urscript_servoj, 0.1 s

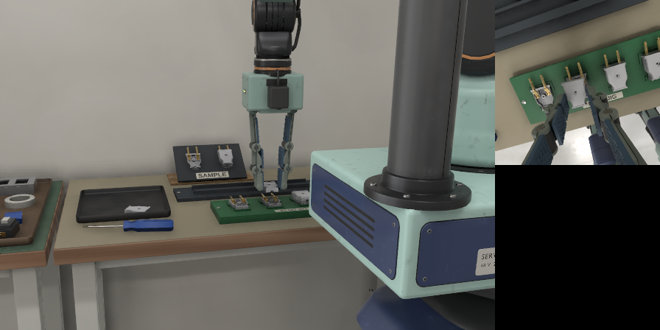R joints -46 32 -35 123 33 34 -9, 411 116 918, 0 0 -100, -5 -100 0, 29. Torso joints 408. Base. Camera -486 393 1179, 94 -24 -25, -25 -97 1
servoj([-0.8115, 0.5647, -0.6046, 2.1436, 0.5698, 0.6000, -0.1536])
rq_move(202)
set_torso([0.408])
set_base([0.000, 0.000, 0.0000])

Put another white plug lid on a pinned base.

servoj([-0.7902, 0.5635, -0.5877, 2.1509, 0.5651, 0.5869, -0.2030])
rq_move(216)
set_base([0.000, 0.000, -0.0001])
